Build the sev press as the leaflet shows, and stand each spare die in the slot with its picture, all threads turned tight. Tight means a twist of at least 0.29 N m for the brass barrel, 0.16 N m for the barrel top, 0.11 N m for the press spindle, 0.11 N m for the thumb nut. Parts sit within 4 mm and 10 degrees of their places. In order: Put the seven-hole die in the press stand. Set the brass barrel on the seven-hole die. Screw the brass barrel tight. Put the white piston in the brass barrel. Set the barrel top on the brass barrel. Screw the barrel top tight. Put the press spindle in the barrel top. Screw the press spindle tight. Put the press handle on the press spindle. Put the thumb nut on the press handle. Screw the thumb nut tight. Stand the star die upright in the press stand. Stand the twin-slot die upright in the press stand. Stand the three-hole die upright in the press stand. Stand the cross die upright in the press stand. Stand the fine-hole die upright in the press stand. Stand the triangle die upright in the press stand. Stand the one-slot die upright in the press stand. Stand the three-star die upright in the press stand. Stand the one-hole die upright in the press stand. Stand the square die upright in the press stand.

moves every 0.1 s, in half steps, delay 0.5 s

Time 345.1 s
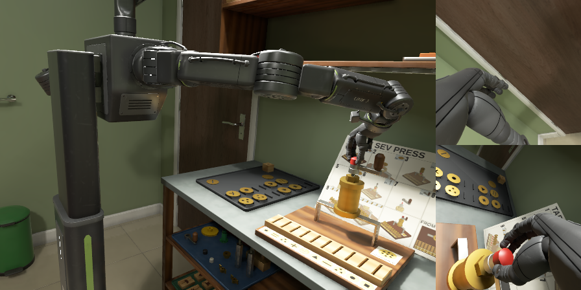C514 R599552447500600500501500600022t513521604i520556605m506555606r492533555l482533550e531498408 L383514641516594530456534417081t513510603i518411604m503410605r489410602l476412586e329517554

Rt502520494i498491496m499488496r500500497l500500498
Rt501516496i498492497m500490496l501500498
R500498498500510500500t501518495i498491497m500489496l501500498
R500498498498542500500t501521493i498490496m499487494r500500498l501500498
R500498496498580500500t502524491i498488495m499486493r500500498l500500498
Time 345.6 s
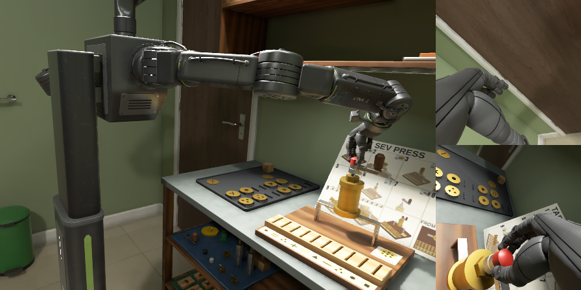C514 R599552447500600500501500600020t513520604i521551606m505554605r492533555l482533550e531498408 L383514641516594530456534417081t513510603i518411604m503410605r489410602l476412586e329517554

R500498496498606500500t502527490i498486495m499484493r500500498l500500498
R502498496502610498500t502529488i498485494m500483492r500500498l500500498
R500498498504578498500r499500498
R500498498504542498500r499501498l500500498
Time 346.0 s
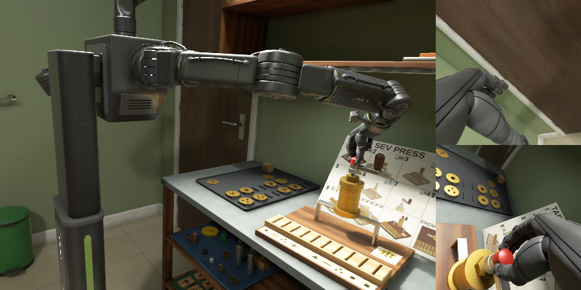C514 R599552447500600500504500600017t513522604i520551605m506553605r492533553l483533548e531498407 L383515641516594530456534417081t513510603i518411604m503410605r489410602l476412586e329517554

Ri496487494m496482491l500501498
hold
Rt505529487r500501499
Rt506528489i497488495
